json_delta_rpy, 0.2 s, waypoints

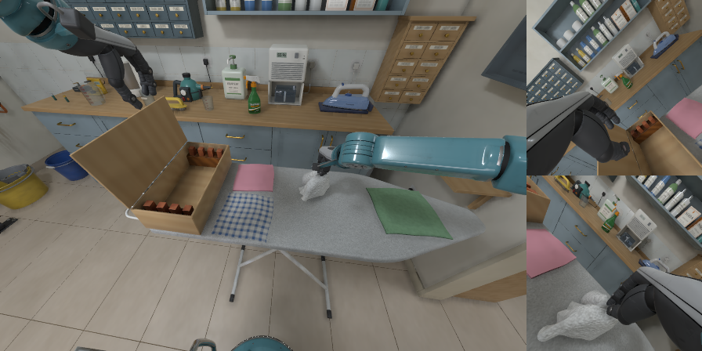R 603 -143 995, 13 1 -99, 99 8 13, 0, tips 12 45 122, 17 57 126, 4 49 123. L 502 302 1266, 20 -1 -98, -98 -1 -20, 36, tips 15 -21 124, 21 -72 126, 4 -72 125. Base. Head 6 43. Camera 141 8 1397, 73 7 -68, 10 -99 0

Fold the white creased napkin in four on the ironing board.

{"right": {"position": {"x": -13.5, "y": -8.4, "z": -13.0}, "rotation": {"roll": -0.1, "pitch": 1.0, "yaw": 0.0}, "thumb": {"thumb_x": 6.4, "thumb_y": 20.0, "thumb_z": -9.3}, "index": {"index_x": 2.6, "index_y": -18.3, "index_z": -7.5}, "middle": {"middle_x": 0.6, "middle_y": -3.3, "middle_z": -1.3}}, "left": {"position": {"x": 0.1, "y": 0.0, "z": 0.1}, "grip": 0.38, "thumb": {"thumb_x": 0.9, "thumb_y": -0.7, "thumb_z": 0.1}, "index": {"index_x": 0.0, "index_y": 0.1, "index_z": 0.0}, "middle": {"middle_x": 0.0, "middle_y": -0.2, "middle_z": 0.1}}}
